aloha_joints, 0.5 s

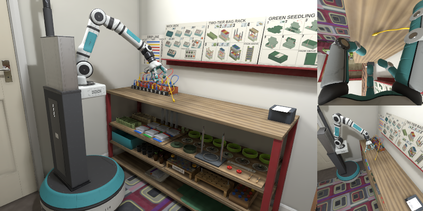R joints 22 13 113 -41 41 49, 534 -293 953, 15 -53 -84, 71 -54 46, 40, tips 0 -28 133, 112 -37 129, 17 22 132, -16 23 133, -112 -37 129. Torso joints 563. Base. Camera -622 -1312 1173, 71 65 -27, 68 -74 2
[0.382, 0.222, 1.972, -0.713, 0.707, 0.848, 0.25, 0.000, -0.028, 0.133, 0.112, -0.037, 0.129, 0.017, 0.022, 0.132, -0.016, 0.023, 0.133, -0.112, -0.037, 0.129, 0.563, 0.000, 0.000, 0.000]

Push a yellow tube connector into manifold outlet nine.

[0.510, 0.435, 1.667, -0.389, 0.881, 1.119, 0.25, 0.000, -0.028, 0.133, 0.113, -0.037, 0.129, 0.017, 0.022, 0.132, -0.016, 0.023, 0.133, -0.112, -0.037, 0.129, 0.563, 0.000, 0.000, 0.000]
